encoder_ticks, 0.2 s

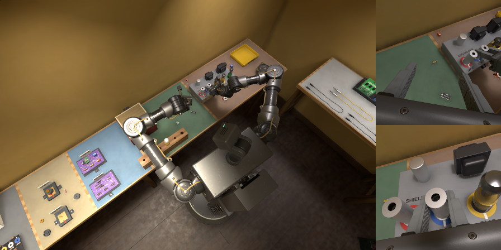R joints 101 55 -114 123 -42 -49 -41, 603 -314 99, 80 3 -60, 3 -100 0, 27. L joints 105 11 -83 111 -71 -28 -30, 556 -62 244, 61 -47 -64, -61 -79 0, 70. Torso joints 736. Base. Camera -26 308 1279, 35 -24 -91, -56 -83 1
3197,2669,746,3447,1571,1490,1584,27,3240,2173,1105,3314,1244,1733,1711,70,736,0,0,2048

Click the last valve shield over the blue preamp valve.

3205,2662,745,3442,1545,1510,1606,41,3239,2173,1104,3313,1245,1733,1710,70,737,0,0,2048
